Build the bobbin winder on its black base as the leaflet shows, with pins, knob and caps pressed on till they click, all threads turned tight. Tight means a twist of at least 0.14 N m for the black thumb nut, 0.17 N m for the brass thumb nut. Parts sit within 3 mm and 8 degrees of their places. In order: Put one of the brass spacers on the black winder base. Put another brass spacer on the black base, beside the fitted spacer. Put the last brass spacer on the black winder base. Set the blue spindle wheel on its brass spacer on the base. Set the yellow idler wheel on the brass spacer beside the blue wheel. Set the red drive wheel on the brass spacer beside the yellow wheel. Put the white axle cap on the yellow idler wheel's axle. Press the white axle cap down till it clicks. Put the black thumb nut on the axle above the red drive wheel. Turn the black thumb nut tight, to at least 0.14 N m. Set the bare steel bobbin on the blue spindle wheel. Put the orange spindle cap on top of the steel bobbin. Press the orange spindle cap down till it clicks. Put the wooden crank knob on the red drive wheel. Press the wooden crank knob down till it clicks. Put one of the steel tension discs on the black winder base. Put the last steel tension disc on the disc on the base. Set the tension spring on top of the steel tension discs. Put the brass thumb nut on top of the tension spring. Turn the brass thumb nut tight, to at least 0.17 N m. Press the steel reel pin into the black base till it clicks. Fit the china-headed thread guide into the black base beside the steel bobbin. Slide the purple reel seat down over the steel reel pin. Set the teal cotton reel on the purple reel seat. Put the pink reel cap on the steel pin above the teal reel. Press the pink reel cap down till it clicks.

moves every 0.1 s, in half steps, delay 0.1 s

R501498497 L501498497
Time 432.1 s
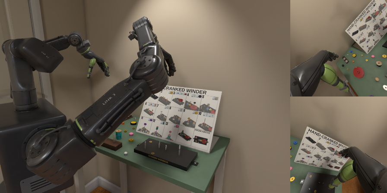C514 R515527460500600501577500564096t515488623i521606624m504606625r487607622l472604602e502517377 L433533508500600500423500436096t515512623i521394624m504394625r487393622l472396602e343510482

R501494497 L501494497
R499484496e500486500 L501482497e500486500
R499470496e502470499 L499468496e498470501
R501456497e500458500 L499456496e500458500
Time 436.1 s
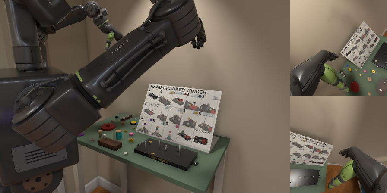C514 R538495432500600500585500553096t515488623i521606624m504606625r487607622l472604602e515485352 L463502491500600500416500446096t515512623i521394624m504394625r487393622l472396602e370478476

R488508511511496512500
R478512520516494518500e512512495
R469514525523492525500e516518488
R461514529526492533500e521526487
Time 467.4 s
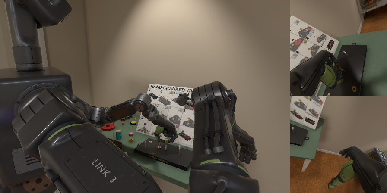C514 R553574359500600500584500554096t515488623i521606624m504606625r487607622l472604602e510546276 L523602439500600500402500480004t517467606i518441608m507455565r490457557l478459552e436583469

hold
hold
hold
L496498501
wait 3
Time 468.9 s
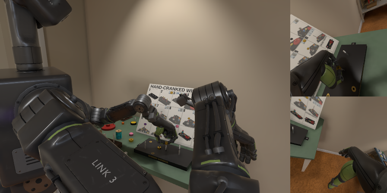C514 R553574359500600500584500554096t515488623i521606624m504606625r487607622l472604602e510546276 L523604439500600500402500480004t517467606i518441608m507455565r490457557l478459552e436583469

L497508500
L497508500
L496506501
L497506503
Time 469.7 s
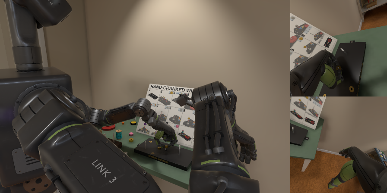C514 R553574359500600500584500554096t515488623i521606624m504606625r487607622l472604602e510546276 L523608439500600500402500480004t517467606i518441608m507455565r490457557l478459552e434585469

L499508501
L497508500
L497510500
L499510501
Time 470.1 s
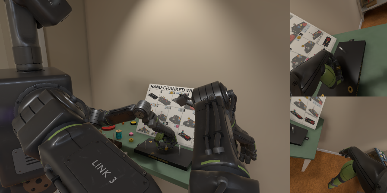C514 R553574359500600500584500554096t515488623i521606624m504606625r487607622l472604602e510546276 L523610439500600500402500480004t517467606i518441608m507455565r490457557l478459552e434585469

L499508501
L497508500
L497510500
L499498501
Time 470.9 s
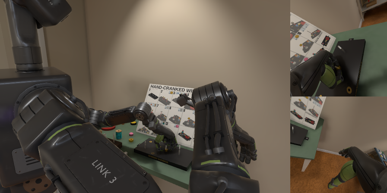C514 R553574359500600500584500554096t515488623i521606624m504606625r487607622l472604602e510546276 L523612439500600500402501480004t517467606i518441607m507455565r490457557l478459552e433586469

hold
Lt500499499
Lt500499500i501502499
Lt500501500i500499500
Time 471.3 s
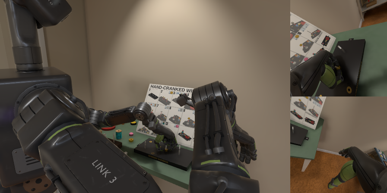C514 R553574359500600500584500554096t515488623i521606624m504606625r487607622l472604602e510546276 L523612439500600500402501480004t517467606i518441607m507455565r490457557l478459552e433586469

Lt500503500i500498500
Lt500505500i499496500
Lt500505501i499496500
Lt500502500i499496500m500500501r500501501l500500501
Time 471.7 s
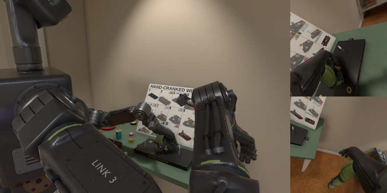C514 R553574359500600500584500554096t515488623i521606624m504606625r487607622l472604602e510546276 L523612439500600500402500480009t517471606i518438608m507455565r490457557l478459552e433586469

hold
hold
L497488500i500499500
L497472500t500501500i500499500m500501501r500500501
L496446504t500502500i500497500m500501504r500500502l500500502
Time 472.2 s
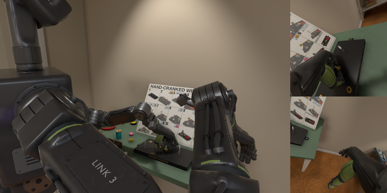C514 R553574359500600500584500554096t515488623i521606624m504606625r487607622l472604602e510546276 L523612439500600500402500480012t517472606i518435608m507455566r490458558l478459553e433586469

L492424509m500501505l501502505
L473434532m500500506r500503504
L448466562500498500500r500502504
L431492582499496501500m500500503l500500502
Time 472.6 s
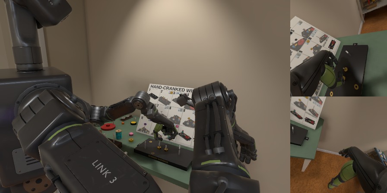C514 R553574359500600500584500554096t515488623i521606624m504606625r487607622l472604602e510546276 L520599441501600500402501480014t518474606i517432608m507456571r490459561l478461557e435582472

L428498588r500500502l500500502
L430498587500498500500r500500502
L430498584500496500500
L430498584r500500502e410474540
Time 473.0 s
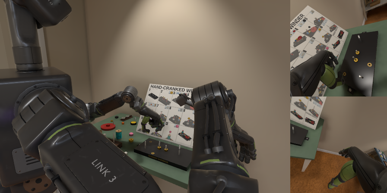C514 R553574359500600500584500554096t515488623i521606624m504606625r487607622l472604602e510546276 L506598460501600500402500478015t518474606i517432608m507456574r490460564l478461559e417581483

L431498585501498501500r500499501
L430498587501496501500
L428498585
L430498584500496500500
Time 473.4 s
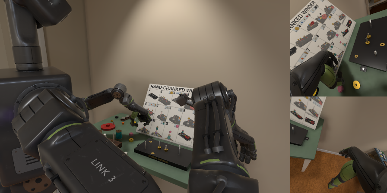C514 R553574359500600500584500554096t515488623i521606624m504606625r487607622l472604602e510546275 L491598478500600500403500476015t518474606i517432608m507456574r490460566l478461559e397575490

L431500585
L431498585500496500500
L430498584
L430498584500498500500
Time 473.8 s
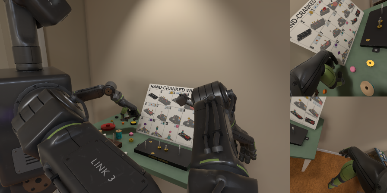C514 R553574359500600500584500554096t515488623i521606624m504606625r487607622l472604602e510546276 L476598497500600500404500473015t518474606i517432608m507456574r490460566l478461559e378565493

L430498584500496500500
L431498585
L431498585499496501500
L430498584
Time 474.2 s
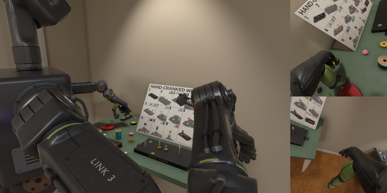C514 R553574359500600500584500554096t515488623i521606624m504606625r487607622l472604602e510546276 L461598515500600500404500471015t518474606i517432608m507456574r490460566l478461559e364550494

L431498582500498500500
L436512578501496501500
L444532569
L461550546500498500500
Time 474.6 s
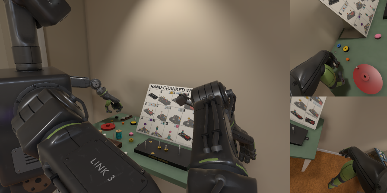C514 R553574359500600500584500554096t515488623i521606624m504606625r487607622l472604602e510546276 L447599533500600500405500469015t518474606i517432608m507456574r490460566l478461559e358536493

L480560520
L496546504
L500518497
hold
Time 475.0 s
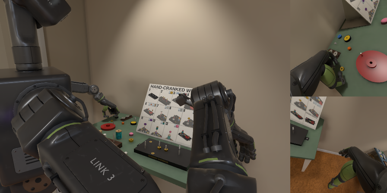C514 R553574359500600500584500554096t515488623i521606624m504606625r487607622l472604602e510546276 L442610540500600499405499468015t518474606i517432608m507456574r490460566l478461559e359543493

hold
hold
hold
hold
L501498499
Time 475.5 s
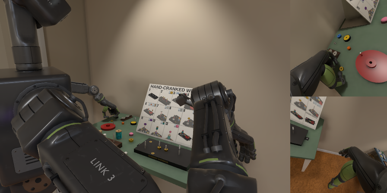C514 R553574359500600500584500554096t515488623i521606624m504606625r487607622l472604602e510546276 L442611540500600499405499468015t518474606i517432608m507456574r490460566l478461559e359543493

hold
L501498499
hold
hold
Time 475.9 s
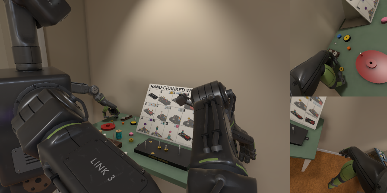C514 R553574359500600500584500554096t515488623i521606624m504606625r487607622l472604602e510546276 L442611540500600499405499468015t518474606i517432608m507456574r490460566l478461559e359543493

hold
L501502499
L501508499
L503510500
L501508501
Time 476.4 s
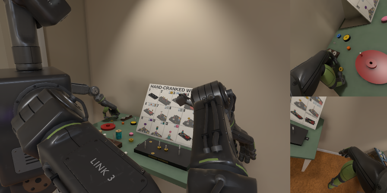C514 R553574359500600500584500554096t515488623i521606624m504606625r487607622l472604602e510546276 L442612540500600499405499468015t518474606i517432608m507456574r490460566l478461559e359545492

L500508500
L500508500
L501510499
L501510499
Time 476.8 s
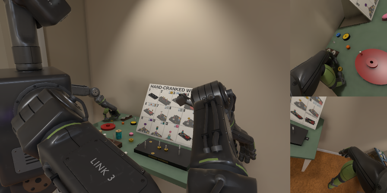C514 R553574359500600500584500554096t515488623i521606624m504606625r487607622l472604602e510546276 L443614540500600499405499468015t518474606i517432608m507456574r490460566l478461559e360547492

L499510499
L499508499
L499510499
L500510500
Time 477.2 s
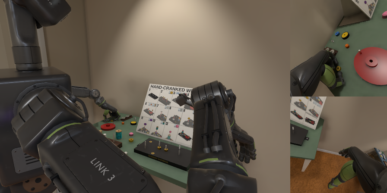C514 R553574359500600500584500554096t515488623i521606624m504606625r487607622l472604602e510546276 L443617540500600499405499468015t518474606i517432608m507456574r490460566l478461559e360549492

L499510499
L499496499i499499501
hold
L500498500
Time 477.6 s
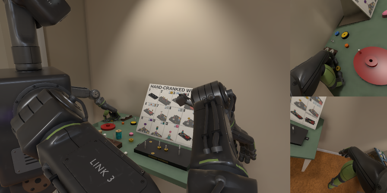C514 R553574359500600500584500554096t515488623i521606624m504606625r487607622l472604602e510546276 L443617540500600499405499468015t517474606i517432608m507456574r490460566l478461559e361550492

hold
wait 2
Lt500495500i500505500
hold
Li501505500
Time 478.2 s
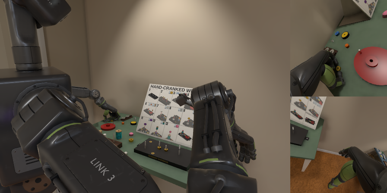C514 R553574359500600500584500554096t515488623i521606624m504606625r487607622l472604602e510546276 L443617540500600499405500468012t517472606i517434608m507456574r490460566l478461559e361550492

Lt500498500i501505500
Li501505500
Lt500499500i500505500
Li499500500
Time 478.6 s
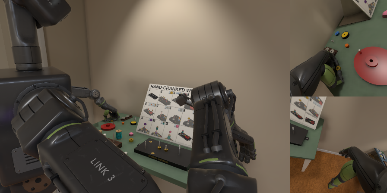C514 R553574359500600500584500554096t515488623i521606624m504606625r487607622l472604602e510546276 L443617540500600499405499468006t517469607i518440608m507456574r490460566l478461559e361550492

Lt500499499i500501499r500500499
L499500499t501497498i501502498m500500497r500500497l501500497
hold
Lt500497499i500504499m500500497r500500497
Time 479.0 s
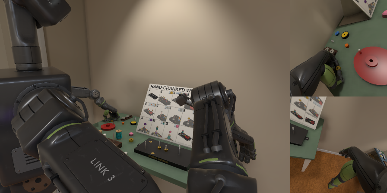C514 R553574359500600500584500554096t515488623i521606624m504606625r487607622l472604602e510546276 L443617540500600499405499468004t518468606i519440607m507456572r490460564l479461558e360550492

L499500499i500504499m500500497r500500497l501500497
Lm500500497
L500502500m500500497r500500497
Lm500500497l500499498
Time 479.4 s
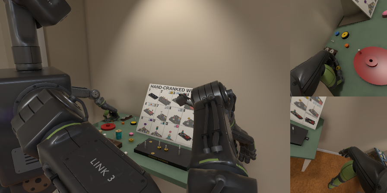C514 R553574359500600500584500554096t515488623i521606624m504606625r487607622l472604602e510546276 L443617540500600499405500468004t518467606i518441607m507456568r491460561l479461555e360550492

hold
Lm500500497r499499498
hold
Lm500499499l500499499
L500492500
L499478499r500498499
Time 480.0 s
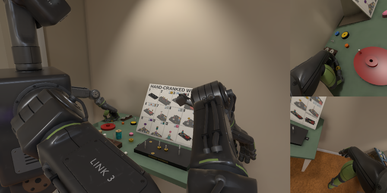C514 R553574359500600500584500554096t515488623i521606624m504606625r487607622l472604602e510546276 L443617540500600500405500468004t518467606i518441607m507456564r490459558l479460553e361550492

L505462488
L515452468
L525456443
L533472420500498500500t500500499i501503499m500500501r500501501l500500501
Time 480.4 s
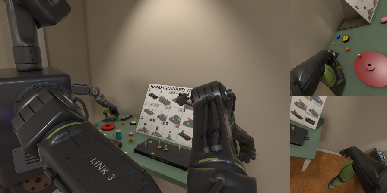C514 R553574360500600500584500554096t515488623i521606624m504606625r487607622l472604602e510546276 L444611537500600500405500468004t518467606i518441608m507455565r490457557l479459552e359544493

L541486407500496500500m500501502r500501502
L542492403l500501502
L545492403499498499500m500501502r500500502
L548492406499498499500t500498500r500500501
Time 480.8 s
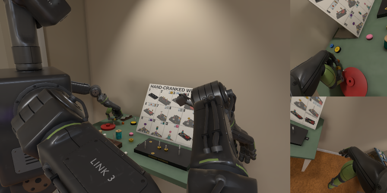C514 R553574359500600500584500554096t515488623i521606624m504606625r487607622l472604602e510546276 L452607519499600500406499466004t518468606i519441608m507456566r490458559l478459553e359539493

L555490411499496499500t500497499i500504498
L560490417500496500500m500499499r500500499l501499499
L566490420t500496498i500505498m500499498r500499498
L568490420500498500500l500499498
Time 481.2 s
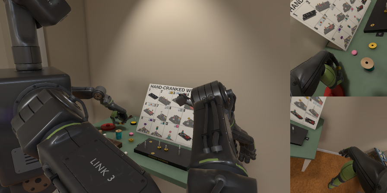C514 R553574359500600500584500554096t515488623i521606624m504606625r487607622l472604602e510546276 L464605499500600500407500464004t518467606i518441608m507456567r490458560l478460554e365556492

L566490420m500500498
L566492420500498500500i501505498
L566492420500496500500
L566492420
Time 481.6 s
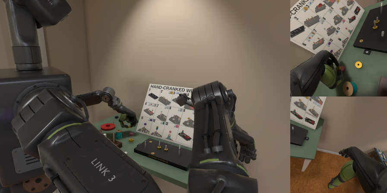C514 R553574359500600500584500554096t515488623i521606624m504606625r487607622l472604602e510546276 L479603482500600500407500463004t518467606i518441608m507456565r490458558l478459552e383574490

L566490420500498500500
L566490420500498500500
L567492422501496499500
L565492423
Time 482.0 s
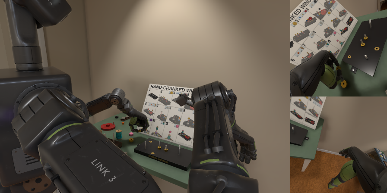C514 R553574359500600500584500554096t515488623i521606624m504606625r487607622l472604602e510546276 L493602465500600500408500461004t518467606i518441608m507456565r490458558l478459552e405583483

L568490426500498500500
L573490432
L580492437499498499500
L581492438499496499500e588482454
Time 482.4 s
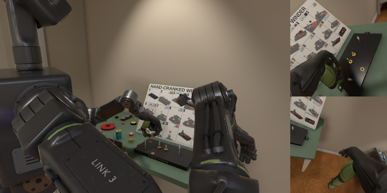C514 R553574359500600500584500554096t515488623i521606624m504606625r487607622l472604602e510546276 L509600449499600500409500459004t518467606i518441608m507456565r490458558l478459552e427586473

L581490441e586462467
L581488444501498499500e582458462
L572490449e568470453
L558494457499498499500e552478453
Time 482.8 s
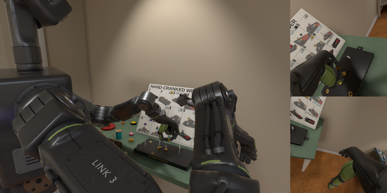C514 R553574359500600500584500554096t515488623i521606624m504606625r487607622l472604602e510546276 L527599436499600501410500457004t518467606i518441608m507456565r490458558l478459552e445579464

L537494472
L515496490
hold
hold
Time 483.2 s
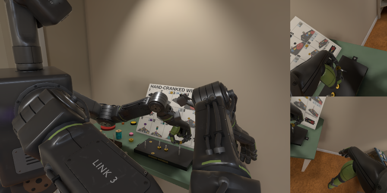C514 R553574359500600500584500554096t515488623i521606624m504606625r487607622l472604602e510546276 L537598429499600500410499456004t518467606i518441608m507456565r490458558l478459552e453576457

hold
hold
hold
L496498501
hold
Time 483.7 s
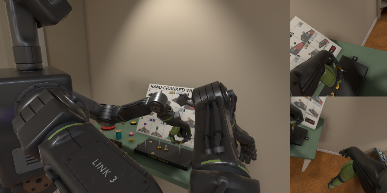C514 R553574359500600500584500554096t515488623i521606624m504606625r487607622l472604602e510546276 L537598429500600500410500456004t518467606i518441608m507456565r490458558l478459552e453576457

hold
Lt500497499i501505497r500500499
hold
hold
